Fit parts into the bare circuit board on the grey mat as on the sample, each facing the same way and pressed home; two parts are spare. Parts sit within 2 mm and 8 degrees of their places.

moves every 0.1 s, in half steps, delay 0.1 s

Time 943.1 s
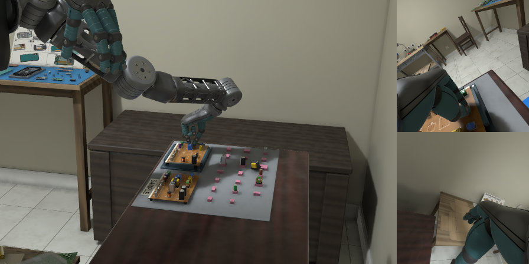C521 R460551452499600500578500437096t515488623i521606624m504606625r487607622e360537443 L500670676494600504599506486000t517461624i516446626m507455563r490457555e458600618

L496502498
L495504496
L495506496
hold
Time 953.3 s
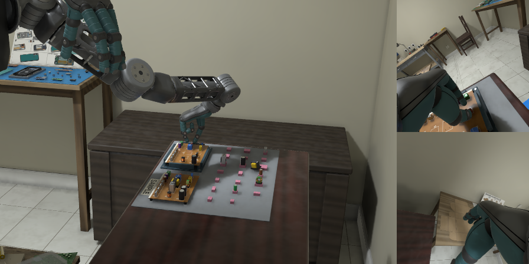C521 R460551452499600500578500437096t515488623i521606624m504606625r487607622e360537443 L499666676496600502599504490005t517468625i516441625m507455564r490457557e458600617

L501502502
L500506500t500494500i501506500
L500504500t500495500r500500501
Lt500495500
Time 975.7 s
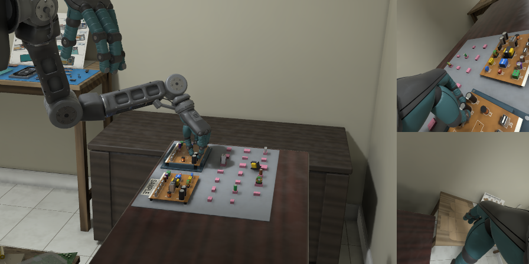C521 R460551452499600500578500437096t515488623i521606624m504606625r487607622e360537443 L503668646501600502426499567008t515468623i515436626m506455563r490457556e405627631

Lm500500504r500501506
L500498500i500501500m500500503r500501505
L500492500m500500502r500501504
L498486501t500499500m500500502
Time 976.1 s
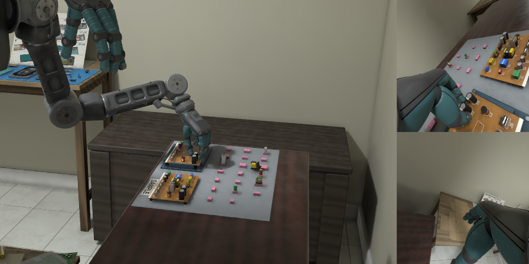C521 R460551452499600500578500437096t515488623i521606624m504606625r487607622e360537443 L503668646501600502426499567012t515472624i515434626m507457569r490459564e405627632

L498476501m500500502
L502472499i500502500m500499504
L512476497t501495499i501507499m500499503
L528484491t500499500i500502500
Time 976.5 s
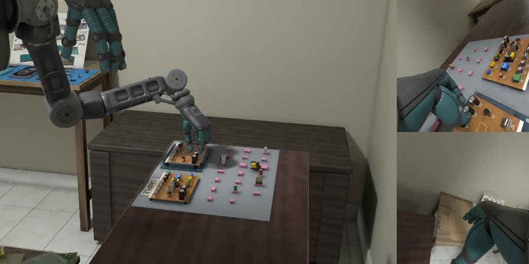C521 R460551452499600500578500437096t515488623i521606624m504606625r487607622e360537443 L503663646501600502426499567011t515472624i515434626m507457572r490459566e405626632

L564492477t500495499i500505499
L601498465498500501500t500500501i500499500e590482491
L626498455i500499500e614470488
L637498453t500501500e622456485
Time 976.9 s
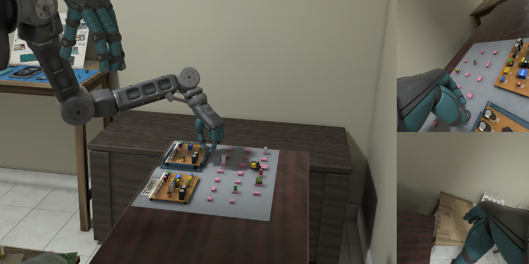C521 R460551452499600500578500437096t515488623i521606624m504606625r487607622e360537443 L516662642500600502426499567005t515468624i516439625m507456574r490459566e417624632

L634506453500500500500
L625512457
L595516466499500498500
L562518478
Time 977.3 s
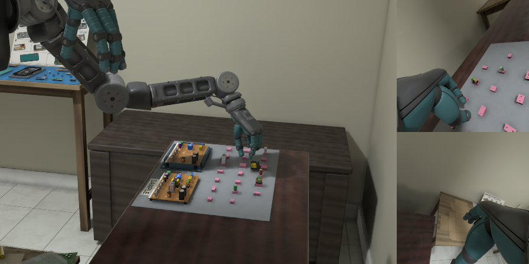C521 R460551452499600500578500437096t515488623i521606624m504606625r487607622e360537443 L545663632499600501426498567007t515469624i515438625m507456574r490459566e443612629

L528514489
L509506496
hold
L500500500
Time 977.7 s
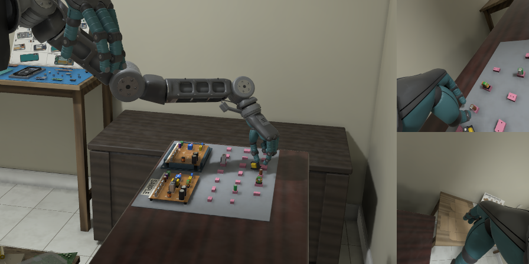C521 R460551452499600500578500437096t515488623i521606624m504606625r487607622e360537443 L553665629499600501426499567007t515469624i515438625m507456574r490459566e452605627

L500498500500500500500
L500500500
L499506496
L498518487
L498526482
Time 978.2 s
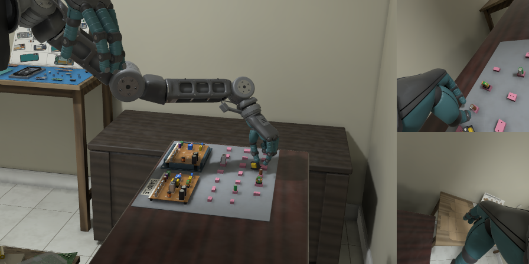C521 R460551452499600500578500437096t515488623i521606624m504606625r487607622e360537443 L553666628499600501426499567007t515469624i515438625m507456574r490459566e452605626

L498526489
L499520498t500496500i501505500
L501512502
L500508500t500496500i501505500
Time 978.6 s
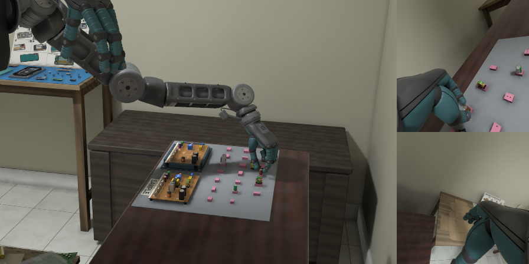C521 R460551452499600500578500437096t515488623i521606624m504606625r487607622e360537443 L553671626499600501426499567006t515468624i516438626m507456574r490459566e452605625

Lt500496500i500505500
Lt500499500
Lt500497499i500504498
Lt500493497i501508496m500500497r500500497
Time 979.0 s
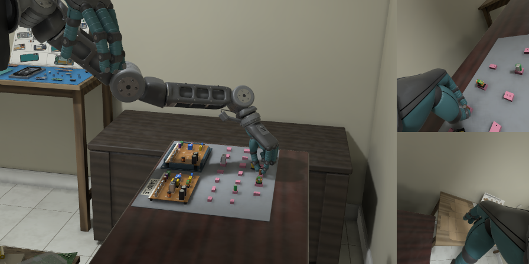C521 R460551452499600500578500437096t515488623i521606624m504606625r487607622e360537443 L553672627499600501426499567001t515465624i516443626m507456574r490459566e452604625

L500496500t501492497
L500484500t501491498m500500497r500500497
L493470504t501492498m500500497r500500497
L478460514i501508498m500500497
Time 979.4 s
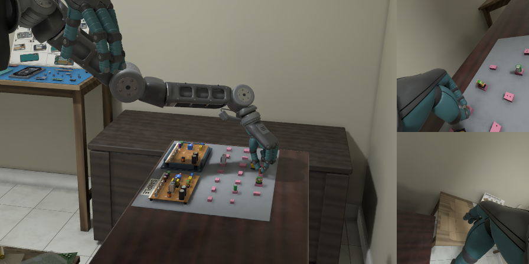C521 R460551452499600500578500437096t515488623i521606624m504606625r487607622e360537443 L553670626499600501426499567000t515464624i516444625m507456571r490459563e452605625

L455460530m500500497r500500497
L426468548
L406480561m500500497r500499497e418550528
L396490568e414544525
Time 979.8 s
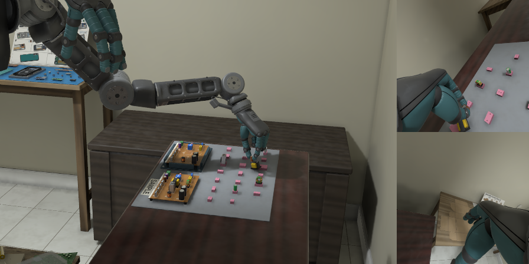C521 R460550452499600500578500437096t515488623i521606624m504606625r487607622e360537443 L543662633500600501426499567000t515464624i516444625m507456568r490459559e441613630

L395496569e414536525
L393498570m500500497r500499498
L393502570
L393506570501500502500
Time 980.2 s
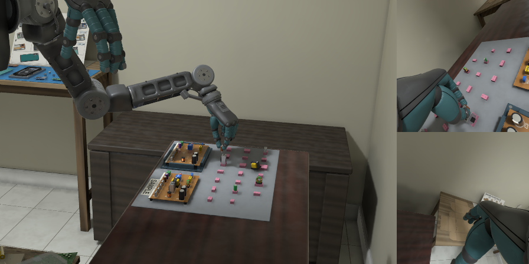C521 R460551452499600500578500437096t515488623i521606624m504606625r487607622e360537443 L518660649500600501426499567000t515464624i516444625m507456564r490458557e417622636

L396512568
L400522566e430508510
L416528558
L441528538
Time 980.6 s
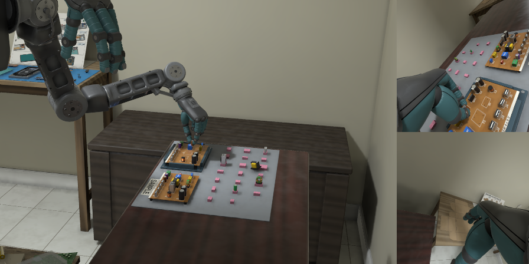C521 R460551452499600500578501437096t515488623i521606624m504606625r487607622e360537443 L495664664500600501426499567000t515464624i516444625m507456563r490458556e402624639

L467520522
L487508509
hold
hold
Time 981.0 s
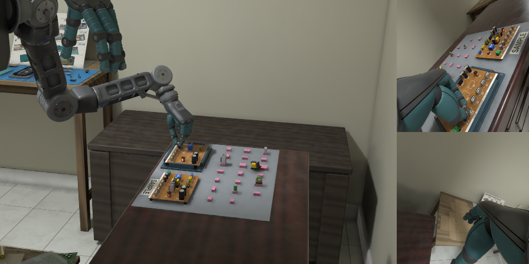C521 R460551452499600500578500437096t515488623i521606624m504606625r487607622e360537443 L489667668499600501426499567000t515464624i516444625m507456563r490458556e399624640

hold
hold
L500504500
L502506499
L502506499
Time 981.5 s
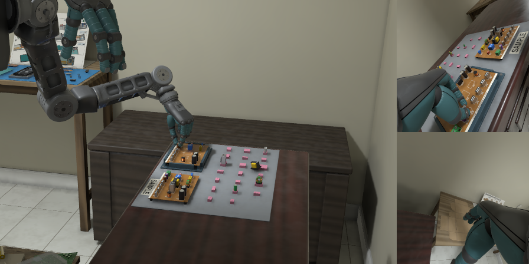C521 R460551452499600500578500437096t515488623i521606624m504606625r487607622e360537443 L489667668499600501426498567000t515464624i516444625m507456563r490458556e399624640

L500506500
L500506500
hold
L500502500
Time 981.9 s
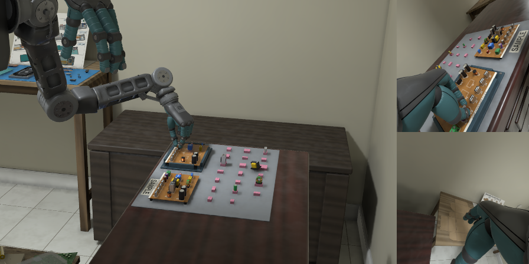C521 R460551452499600500578500437096t515488623i521606624m504606625r487607622e360537443 L489669668499600501426498567000t515464624i516444625m507456563r490458556e399624639

hold
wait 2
Lt500496499i500504499
L500502500t499500500i500501500
Lt500502500i500498500
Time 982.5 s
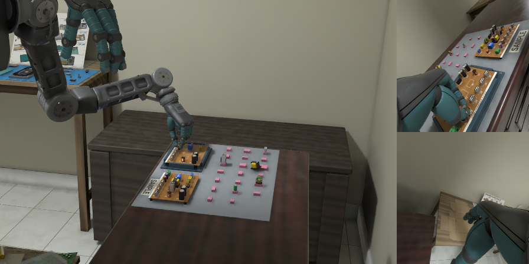C521 R460551452499600500578500437096t515488623i521606624m504606625r487607622e360537443 L489669668499600501426498567000t515464624i516443626m507456563r490458556e399624639

Lt500503500i500497500
hold
hold
L500484500i499498500m500499503r500501504
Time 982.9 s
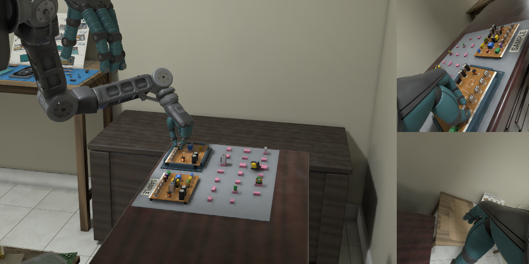C521 R460551452499600500578500437096t515488623i521606624m504606625r487607622e360537443 L489669668499600501426498567004t515467624i516441626m507456563r490458556e399624639

L500470500498498501500m500501504r500501505
L499476503500494500500m499501508r500501505
L498490501500490500500t500496501i501506500m499501509r500501507
L497500499
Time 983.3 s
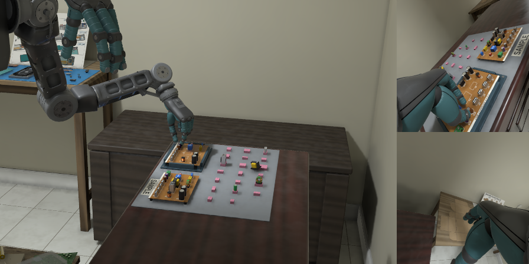C521 R460551452499600500578500437096t515488623i521606624m504606625r487607622e360537443 L489665668499600501423498564003t515467624i515440626m506457571r490459562e398624639

L500504500t500495500i501507500
L501504502t500494499i500507499
Lt500494499i500505499
L500502500t500495500
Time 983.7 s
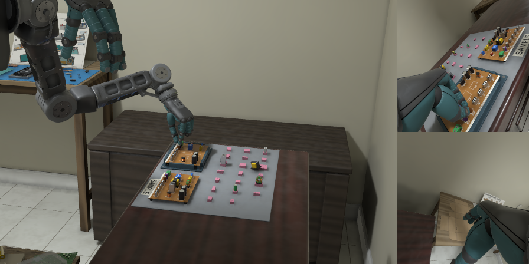C521 R460551452499600500578500437096t515488623i521606624m504606625r487607622e360537443 L489665668499600501423499563000t515461624i516447626m506457574r490460566e398624639

Lt500499499i500503499
Lt501496498i501506498m500500498r500500498
Lm500500497r500500497
Lm500500497r500500497
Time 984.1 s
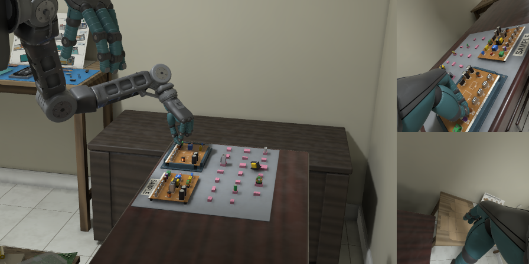C521 R460551452499600500578500437096t515488623i521606624m504606625r487607622e360537443 L489665668499600501423499563000t515460624i517449625m506456573r490459564e398624639

L502502499m500500497r500500497
L501506497m500500497r500499498
L498512497500496500500
L495518496500492500500
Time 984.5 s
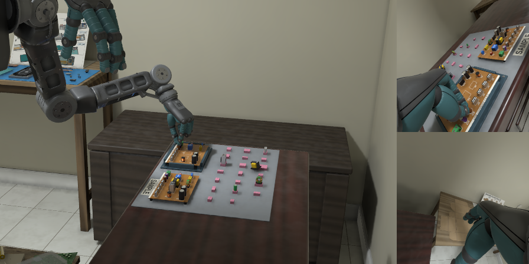C521 R460551452499600500578500437096t515488623i521606624m504606625r487607622e360537443 L489666668499600501422499563000t515460624i517449625m506456569r490459561e398624639

L493520497500490500500t500494499i501507498
L489524498500490500500t501491497i502509497m500500498r500500498
Lt501490497m500500497r500500497
L489524498499498503500
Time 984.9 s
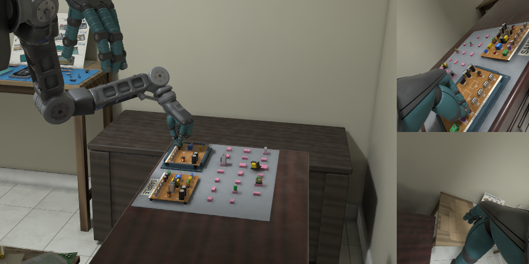C521 R460551452500600500578500437096t515488623i521606624m504606625r487607622e360537443 L489667668501600501418500558000t515461624i518451625m506456567r490458560e396625636

Lm501500497r500499497
hold
L488520496499502503500m500499498
L493504497499508503500m500499498r500499499
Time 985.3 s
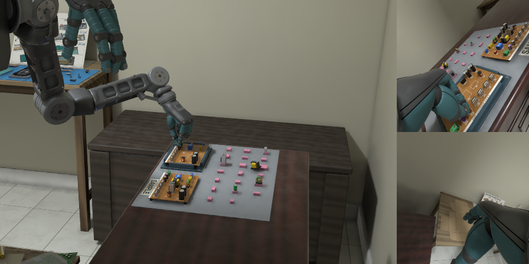C521 R460551452500600500578500437096t515488623i521606624m504606625r487607622e360537443 L489667668500600501418500558000t515461624i518451625m507456564r490458557e396626636

L498490501499514503500
L501488502
L503490501500504500500
hold
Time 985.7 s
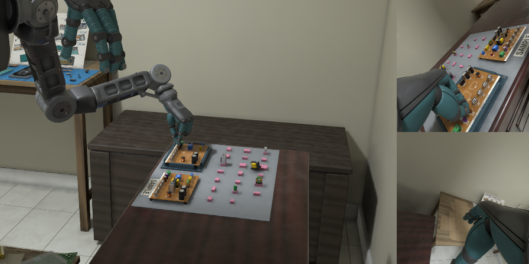C521 R460551452499600500578500437096t515488623i521606624m504606625r487607622e360537443 L489665668499600500422499563000t515460624i518450625m507455563r490457556e398625639

hold
L517488493500492500500e514504488
L543476481500484500500
L577476461500472500500t501496499i500503499m500500502r500501502
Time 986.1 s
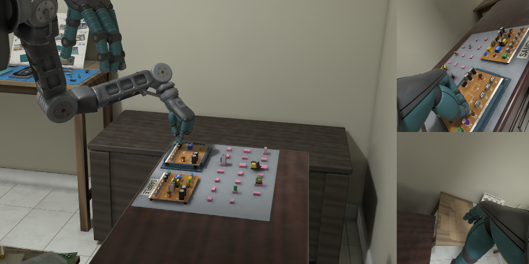C521 R460551452499600500578500437096t515488623i521606624m504606625r487607622e360537443 L493663666499600500419499559000t515460624i518450625m507455563r490457556e401625637

L605486448500460500500t501504500i499493500m500502507r500501505
L619496441500456500500t500510500i498486500m500500508r500504508
L617502442502456499500t500510500i498487500m499499507r500502507e575500446
L589506456502466499500i498491500m499500506r500501505
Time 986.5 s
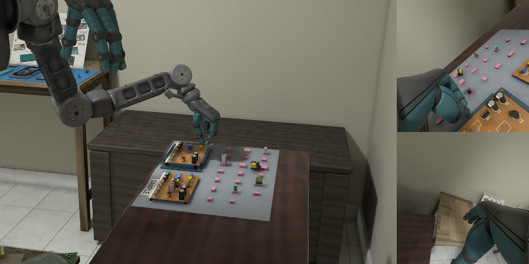C521 R460551452499600500578500437096t515488623i521606624m504606625r487607622e360537443 L517661654499600501405499531005t515468624i516439625m506456571r490460564e415626628

L555510471502478499500m500500502
L524510489m500500501
Lm500500501
L500500500499500498500
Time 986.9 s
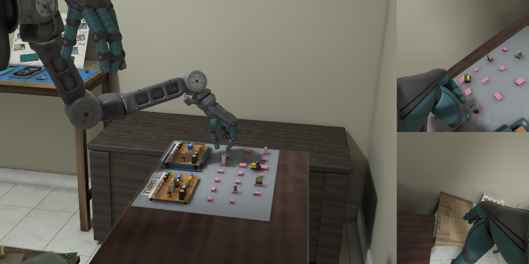C521 R460551452499600500578500437096t515488623i521606624m504606625r487607622e360537443 L525663651499600501402499522010t515471624i515436625m506456573r490460566e420625625

hold
L501504497
L504514492
L507524486
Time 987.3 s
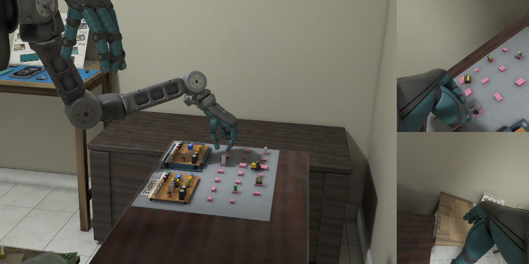C521 R460551452499600500578500437096t515488623i521606624m504606625r487607622e360537443 L525663650500600501402500522010t515471624i515436625m506456575r490460566e420625624

L504526488
L501524494t500495500i500504500
L500516500
L500510500i500505500
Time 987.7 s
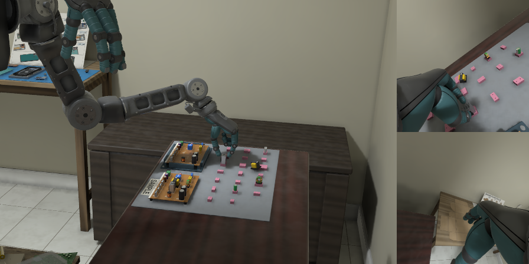C521 R460551452499600500578500437096t515488623i521606624m504606625r487607622e360537443 L526668648500600501402499522007t515469624i515438625m506456575r490460566e420625623

Lt500496500i501505500
Lt500501500i501505500
Lt500499499i500502499
Lt501494498i501505498m500500498r500500499
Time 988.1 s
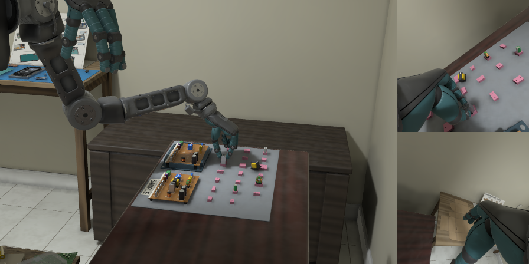C521 R460551452499600500578500437096t515488623i521606624m504606625r487607622e360537443 L526669648500600501402500522003t515467625i516442626m506456575r490460566e420625623

L500500500t501490497i501507497m500500497r500500497
L500490500
L497474502m500500497r500500497
L479450504500498500500m500500497r500500497
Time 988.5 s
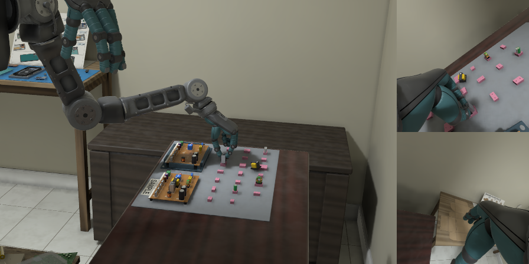C521 R460551452499600500578500437096t515488623i521606624m504606625r487607622e360537443 L526668648500600501402500522001t515466624i516443625m506456572r490460563e420625623

L454436506m500500497
L414446511500496500500m500500497r500500497e436518490
L383468515499494498500e408522479
L382502513499494498500m500500497r500499497
